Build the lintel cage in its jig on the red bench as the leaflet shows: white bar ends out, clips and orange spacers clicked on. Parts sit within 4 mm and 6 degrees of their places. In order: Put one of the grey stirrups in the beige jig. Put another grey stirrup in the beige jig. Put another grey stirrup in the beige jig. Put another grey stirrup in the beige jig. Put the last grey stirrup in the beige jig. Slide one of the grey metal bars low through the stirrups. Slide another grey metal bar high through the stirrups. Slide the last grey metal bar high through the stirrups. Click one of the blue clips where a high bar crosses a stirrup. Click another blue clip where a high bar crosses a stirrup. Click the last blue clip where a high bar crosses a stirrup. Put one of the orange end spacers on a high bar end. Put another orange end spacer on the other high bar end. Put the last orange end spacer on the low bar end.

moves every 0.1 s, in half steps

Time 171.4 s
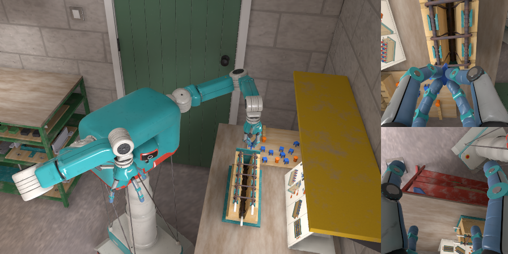C539 R447730450500600501568499573126t500427623i572500623m500572623r428500623e382698427 L573763548508600494411504455010t500511621i512500622m500487621r486500622e563723623

L519506508504536501500
L520510510506534502500i471501476r528501480
L519514512506534502500i471501476r528501480
L517520513506536502500i471501476r528501480
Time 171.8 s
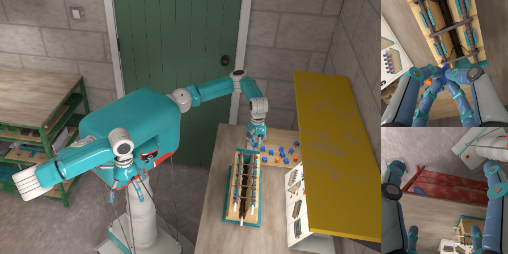C539 R447730450500600501568499573126t500427623i572500623m500572623r428500623e382698427 L578766550505600496402504481010t500511621i512500622m500487621r486500622e563724623

L516524512506536502500i471501476r528501480
L511528511505534504500i470501475r528501480
L509532512505534504500i470501475r528502480
L506528512503530502500i470501475r528502480
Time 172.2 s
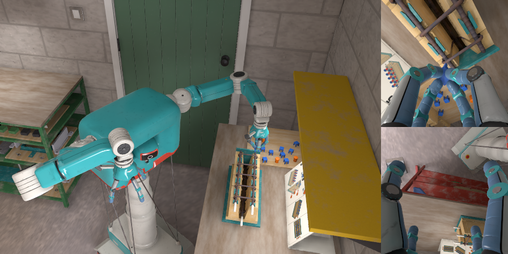C539 R447730450500600501568499573126t500427623i572500623m500572623r428500623e382698427 L581772553502600499400502508010t500511621i512500622m500487621r486500622e563727624

L503524510500522503500i470502475r528502480
L499512504500510503500t500483488i470502475r528502480
Li470502475m500524485r528502480
Li470502475r528502480
